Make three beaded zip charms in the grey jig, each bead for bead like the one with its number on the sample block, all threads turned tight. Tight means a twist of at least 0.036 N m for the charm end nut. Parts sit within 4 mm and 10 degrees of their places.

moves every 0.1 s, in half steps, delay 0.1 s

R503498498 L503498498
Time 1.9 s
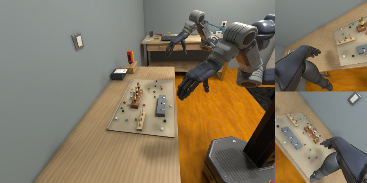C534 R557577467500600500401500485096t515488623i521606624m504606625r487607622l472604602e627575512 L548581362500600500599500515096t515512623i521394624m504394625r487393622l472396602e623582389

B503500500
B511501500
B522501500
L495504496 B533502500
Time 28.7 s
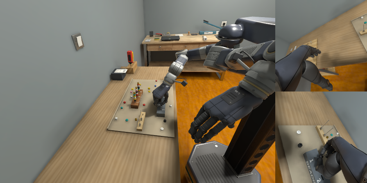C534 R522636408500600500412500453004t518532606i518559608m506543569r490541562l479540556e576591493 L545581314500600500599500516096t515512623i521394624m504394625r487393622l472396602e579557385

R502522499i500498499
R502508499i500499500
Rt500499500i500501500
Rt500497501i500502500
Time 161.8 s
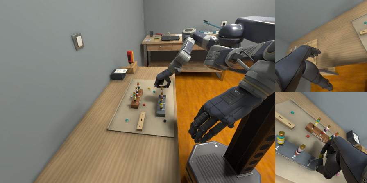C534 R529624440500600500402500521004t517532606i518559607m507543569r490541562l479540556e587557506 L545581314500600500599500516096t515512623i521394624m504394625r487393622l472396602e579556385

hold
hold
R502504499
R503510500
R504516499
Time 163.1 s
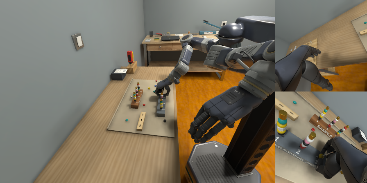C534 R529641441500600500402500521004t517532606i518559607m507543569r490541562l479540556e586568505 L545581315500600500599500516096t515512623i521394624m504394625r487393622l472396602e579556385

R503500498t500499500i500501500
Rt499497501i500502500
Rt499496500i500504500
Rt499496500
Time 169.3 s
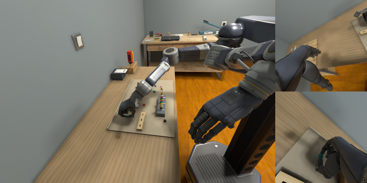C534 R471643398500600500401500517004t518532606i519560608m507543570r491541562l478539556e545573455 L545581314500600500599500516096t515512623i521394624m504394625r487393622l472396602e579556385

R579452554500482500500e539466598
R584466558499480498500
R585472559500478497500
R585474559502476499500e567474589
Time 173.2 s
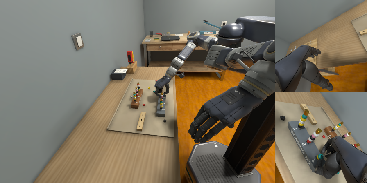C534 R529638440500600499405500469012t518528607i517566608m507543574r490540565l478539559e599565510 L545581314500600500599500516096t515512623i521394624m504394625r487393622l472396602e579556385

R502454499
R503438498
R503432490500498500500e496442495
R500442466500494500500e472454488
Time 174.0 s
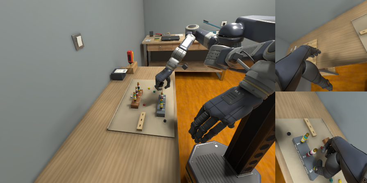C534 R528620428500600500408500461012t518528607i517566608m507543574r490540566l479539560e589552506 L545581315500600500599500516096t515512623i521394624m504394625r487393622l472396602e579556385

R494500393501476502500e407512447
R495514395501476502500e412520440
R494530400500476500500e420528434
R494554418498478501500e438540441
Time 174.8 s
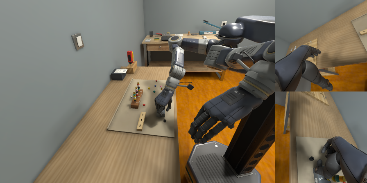C534 R525636390501600501426501433012t518528607i517566608m507543574r490540566l479539560e558565483 L545581314500600500599500516096t515512623i521394624m504394625r487393622l472396602e579556385

R502536499
R503516500
hold
hold
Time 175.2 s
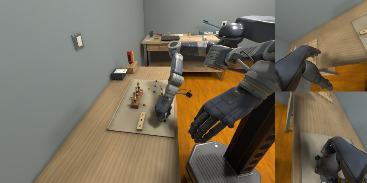C534 R525646389501600500428501431012t518528607i517566608m507543574r490540566l479539560e558572482 L545581314500600500599500516096t515512623i521394624m504394625r487393622l472396602e579556385

hold
R500512500e498504497
R500526500e498514494
R502526499e500516497
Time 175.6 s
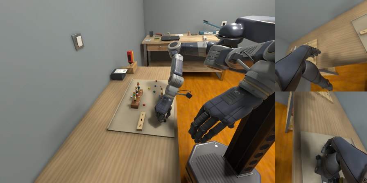C534 R525648389500600500428500431012t518528607i517566608m507543574r490540566l479539560e558573482 L545581314500600500599500516096t515512623i521394624m504394625r487393622l472396602e579556385

R503518498
R503510498
hold
hold
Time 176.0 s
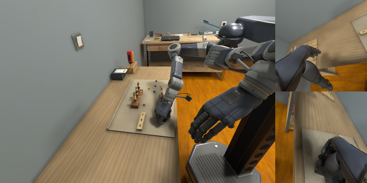C534 R525651389500600500428500431012t518528607i517566608m507543574r490540566l479539560e558576481 L545581314500600500599500516096t515512623i521394624m504394625r487393622l472396602e579556385

Rt500504500i501496500
Rt500505500i501495500
hold
Rt500503500i500495500
Ri500495500
Rt500497500i500499500
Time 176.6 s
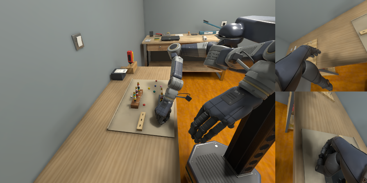C534 R525651389500600500428500431004t518532607i518561608m507543574r490540566l479539560e558576481 L545581314500600500599500516096t515512623i521394624m504394625r487393622l472396602e579556385

Rt500499499i500499499m500500499r500500498l500500499
Rm500500498r500500497l500500498
Rt500503499i500497499m500500497l500500497
Rr500500497
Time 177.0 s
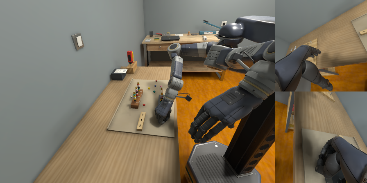C534 R525651389500600500428500431006t518531606i518560608m507543573r490540565l479539559e558576481 L545581314500600500599500516096t515512623i521394624m504394625r487393622l472396602e579556385

Rm500500498
R502496499m500501498
R502478499r500501499l500501499
R503454500
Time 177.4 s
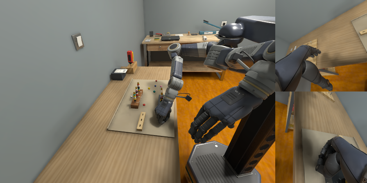C534 R525651389501600500428501431004t518532606i518559608m507544570r490540562l478539556e558576481 L545581314500600500599500516096t515512623i521394624m504394625r487393622l472396602e579556385

R502426503e498444511
R503406508501498502500e501426512
R505402524500496500500e519420526 Le500498500
R507412544500496500500e539424543
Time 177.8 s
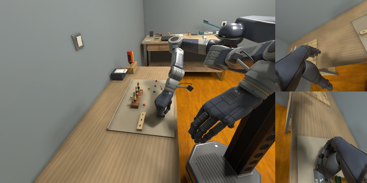C534 R525633391500600500428500430004t518532606i518559608m507544569r490541561l478540556e558565484 L545581314500600500599500516096t515512623i521394624m504394625r487393622l472396602e579556385

R509432570500496500500e561440557
R509454587500496500500e579458564
R509476597500496500500e589480564
R511492601500494500500e593494556
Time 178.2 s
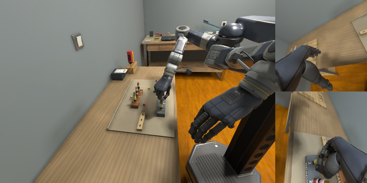C534 R527620408499600500430500428004t518532606i518559608m507544569r490541561l478540556e571551496 L545581314500600500599500516096t515512623i521394624m504394625r487393622l472396602e580556385

R510500602e594506551
R510502599502496499500e591518543
R509504590502496499500e581524533
R508508576500496500500e565528522
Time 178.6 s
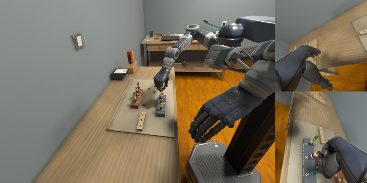C534 R528620430500600500432500426004t518532606i518559608m507544569r490541561l478540556e592552507 L545581315500600500599500516096t515512623i521394624m504394625r487393622l472396602e579556385

R505514548
R504518522
R502512506
hold
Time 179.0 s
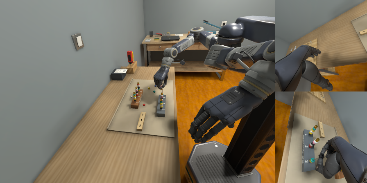C534 R529624440500600500433499425004t518532606i518559608m507544569r490541561l478540556e602557511 L545581315500600500599500516096t515512623i521394624m504394625r487393622l472396602e579556385

hold
hold
R503506500
R502512499
R502518499
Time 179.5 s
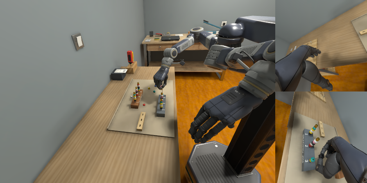C534 R529624440500600500433500425004t518532606i518559608m507544569r490541561l478540556e602558511 L545581314500600500599500516096t515512623i521394624m504394625r487393622l472396602e579556385

R502524499
R502534499
R503540498e487516499
R503534498
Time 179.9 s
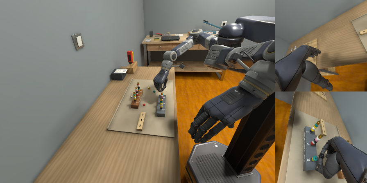C534 R529629440500600500433500425004t518532606i518559608m507544569r490541561l478540556e602561511 L545581314500600500599500516096t515512623i521394624m504394625r487393622l472396602e579556385

R502522499t500500499
R502510499t500500499i500499500
Rt500499500i500501500
R503498498t500498501i500502500
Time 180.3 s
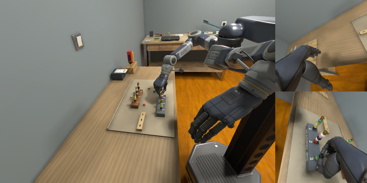C534 R529636440500600500433500425005t518532606i518559608m507544569r490541561l478540556e601564511 L545581314500600500599500516096t515512623i521394624m504394625r487393622l472396602e579556385

Rt500496501i500504500
Rt500495501i500504500
Rt500498500i499504500m500500502r500500501l500500501
Rm500500503r500500502l500500502
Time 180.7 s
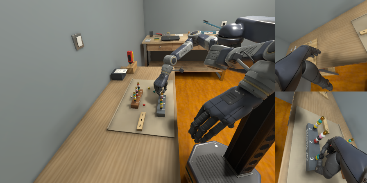C534 R529636440500600500433500425010t518528607i518563608m507544569r490541561l478540556e601564511 L545581314500600500599500516096t515512623i521394624m504394625r487393622l472396602e579556385

Rm500500504
Rr500500502
Rr500500502l500500501
hold
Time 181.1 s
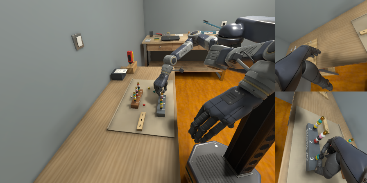C534 R529636440500600500433500425012t518528607i517566608m507544573r490541564l478540558e601564511 L545581314500600500599500516096t515512623i521394624m504394625r487393622l472396602e579556385

Rm499500501r500500502
R502496499r500499501
R502478499r500499501l501499501
R502458499
R500448497
R496446501500498500500e499474498
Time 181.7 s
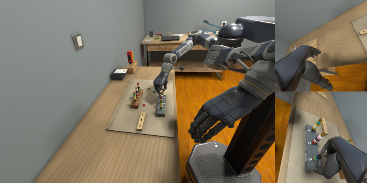C534 R529632440500600500433500425012t518528607i517566608m506544574r490540566l478540559e602561511 L545581315500600500599500516096t515512623i521394624m504394625r487393622l472396602e579556385

R471456508
R443472517500496500500
R422486522500494500500
R410492526500492500500e437522481
